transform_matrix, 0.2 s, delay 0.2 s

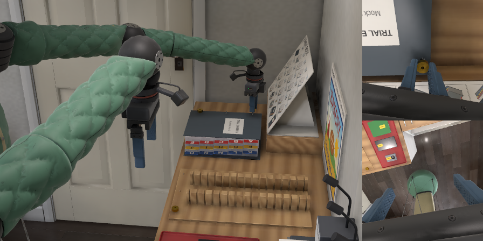R 625 -146 488, 0 0 -100, 0 -100 0, 110. L 835 863 109, 0 0 -100, 25 97 0, 20. Base. Camera 869 -1155 1081, -14 88 -46, 99 15 -2
right matrix: 1.000 -0.001 -0.002 0.625 -0.001 -1.000 -0.003 -0.146 -0.002 0.003 -1.000 0.488; gripper: 0.110
left matrix: -0.968 0.250 0.002 0.835 0.250 0.968 -0.005 0.863 -0.003 -0.004 -1.000 0.109; gripper: 0.020
base: 0.000 0.000 0.000

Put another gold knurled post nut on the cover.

right matrix: 1.000 -0.001 -0.002 0.625 -0.001 -1.000 -0.002 -0.146 -0.002 0.002 -1.000 0.487
left matrix: -0.969 0.249 0.002 0.835 0.249 0.969 -0.004 0.863 -0.002 -0.003 -1.000 0.098; gripper: 0.000
